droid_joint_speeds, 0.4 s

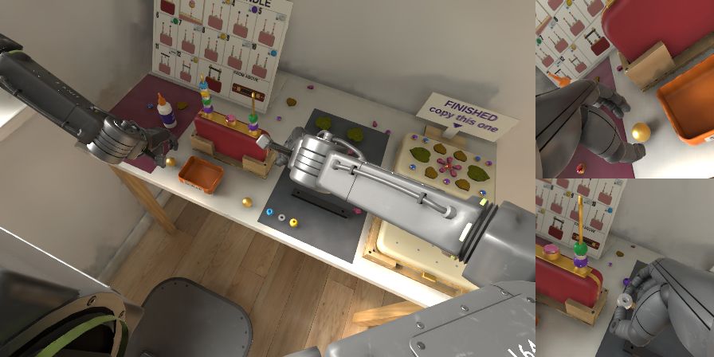R joints 85 56 -115 122 27 -41 106, 479 -124 163, 0 42 -91, 100 -1 0, 6, tips 15 26 90, 15 50 91, 6 38 53, -8 35 48, -18 35 43. L joints 77 42 -127 118 16 -69 119, 425 166 41, -1 0 -100, -99 -17 1, 45, tips 13 -11 104, 20 -68 105, 6 -68 105, -8 -34 55, -18 -33 50. Torso joints 787. Base. Camera 149 -220 644, 47 17 -87, 41 -91 4

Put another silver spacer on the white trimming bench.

[-0.53, 0.32, 0.01, -0.15, -0.71, 0.37, 0.20, 1.00, 0.000, 0.000, 0.000, 0.000, 0.000, 0.000, 0.000, 0.000, 0.000, 0.000, 0.000, 0.000, 0.000, 0.000, 0.000, 0.00, 0.00, 0.00, 0.00, 0.00, 0.00, 0.00, 0.44, 0.000, 0.000, 0.000, 0.000, 0.000, 0.000, 0.000, 0.000, 0.000, 0.000, 0.000, 0.000, 0.000, 0.000, 0.000, 0.001, 0.000, 0.000, 0.000]
